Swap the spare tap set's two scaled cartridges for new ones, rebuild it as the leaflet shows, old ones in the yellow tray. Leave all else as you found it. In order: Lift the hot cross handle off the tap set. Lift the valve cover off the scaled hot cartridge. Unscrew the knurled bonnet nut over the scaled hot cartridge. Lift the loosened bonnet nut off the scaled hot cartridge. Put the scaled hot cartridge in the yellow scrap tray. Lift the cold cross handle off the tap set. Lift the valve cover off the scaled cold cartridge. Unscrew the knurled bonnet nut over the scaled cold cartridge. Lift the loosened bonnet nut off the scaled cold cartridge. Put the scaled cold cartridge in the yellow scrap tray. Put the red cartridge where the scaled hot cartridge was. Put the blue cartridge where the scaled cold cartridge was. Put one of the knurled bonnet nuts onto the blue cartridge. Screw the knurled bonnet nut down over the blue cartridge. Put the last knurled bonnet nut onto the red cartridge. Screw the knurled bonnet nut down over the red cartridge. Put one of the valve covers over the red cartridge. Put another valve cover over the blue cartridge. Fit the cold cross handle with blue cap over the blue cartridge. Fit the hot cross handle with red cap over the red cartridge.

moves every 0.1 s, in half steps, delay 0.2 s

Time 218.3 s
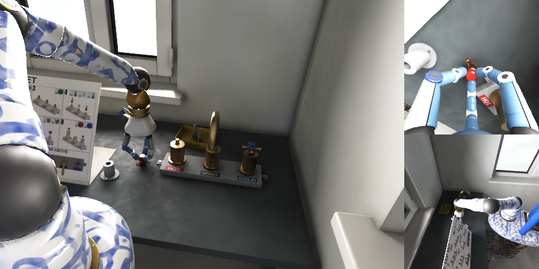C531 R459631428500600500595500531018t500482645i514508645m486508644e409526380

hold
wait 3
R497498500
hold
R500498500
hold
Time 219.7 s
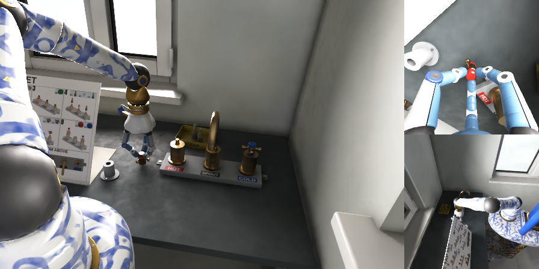C531 R460625429500600500593500536017t500482645i514508644m486508644e410521378

R560424505499486502500e538472499
R571432504500486500500
R574442504500486500500
R570456505500486500500
R560474505498486499500
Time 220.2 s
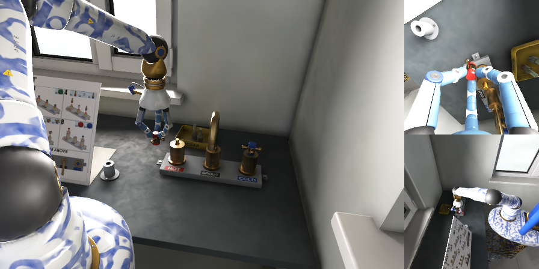C531 R475606429500600500587500549017t500482645i514508644m486508644e421514378

R543494503500486500500
R526510501500488500500
R513510501
hold
hold
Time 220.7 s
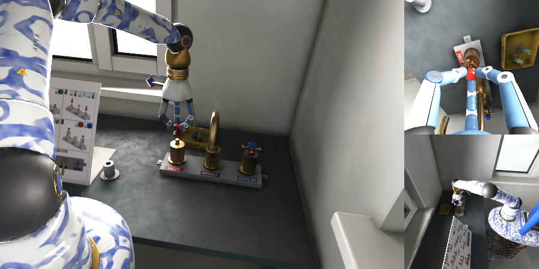C531 R487603430500600500581501559017t500482645i514508644m486508644e429514380

hold
hold
R500512500500498500500t500510496i487493493m512492493
R500524500t500512494i485491491m514491491
R500526500m515491491e496514510
R500524500e495514509
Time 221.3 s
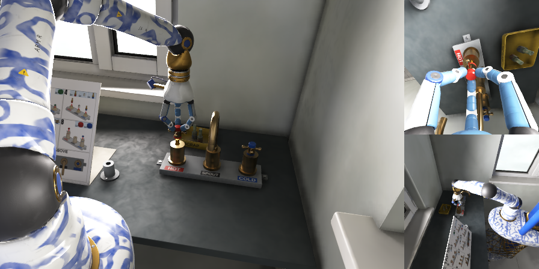C531 R487605430500600500580500560017t500482645i513508644m486507644e429515381

R500522500
R501518498
R500518500
R500524500
R500528500m514493493
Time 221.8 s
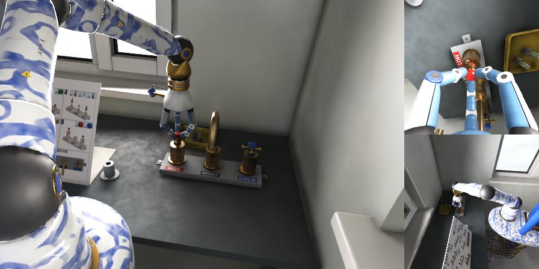C531 R487610430500600500580500560016t500482644i513507644m487507644e429518383

R498532499
hold
R497530500
hold
hold
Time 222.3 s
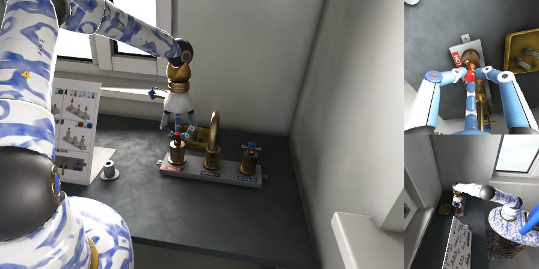C531 R488611430501600501580499560016t500481645i513506642m487506642e429518383

R497536500
R497540500
R497542500
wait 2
R498530499
R498520499t500509497i490495497m510495497
R500510500t500503499i496498499m504498499
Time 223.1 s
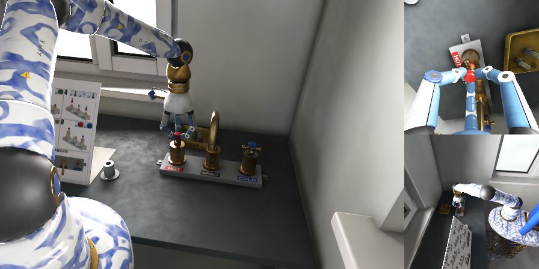C531 R488611430501600501580499560016t500481644i513506641m487506641e429518383

R500502500t500499500i500499500m500500499
R500502500i500500499m500500499
hold
Rm501499500
R500498500t500498499i502501500m498501500
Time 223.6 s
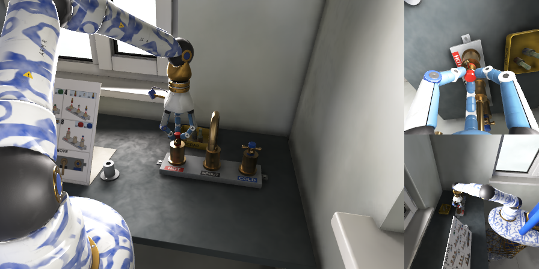C531 R488611430500600500580500560019t500479645i514507641m486507641e430518383

R500482500t500489501i510506503m490506503
R500464497t500480501i520512504m480513504e492488491
R495440485t500479502i522514504m478514504
R490424472t500481501i521513502m480513502
R483416456t500483501i518511501m483511501
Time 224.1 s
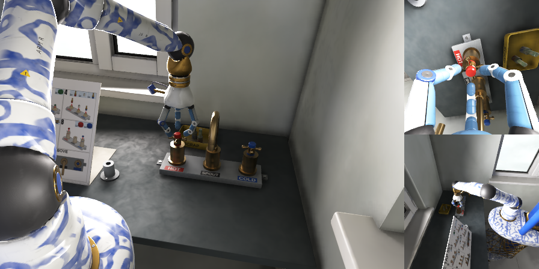C531 R487603429500600500580500560056t500462646i530517645m469517646e428514380

R479416445t500482500i517510500m483510500e472442441
R476420434t500485500i513508500m486508500e469444433
R472424425t500491500e471442421
R471432421498500499500e472444414
R471440418i502501500e474450411
